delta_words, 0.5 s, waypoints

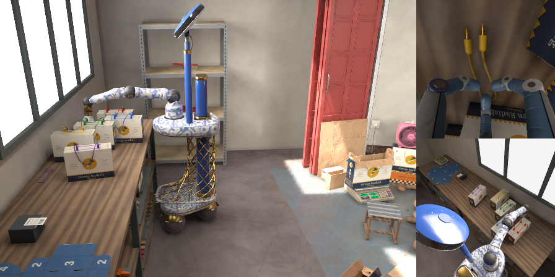R -921 996 2663, -4 98 -17, 94 -2 -34, 20, tips 0 -18 133, 15 9 133, -15 9 132. Base. Camera 1039, 0 36 93, 100 1 0

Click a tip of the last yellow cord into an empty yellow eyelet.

R down 31 near 1 tipnear 1 cw 1 close 1t500500500i500500500m499500500
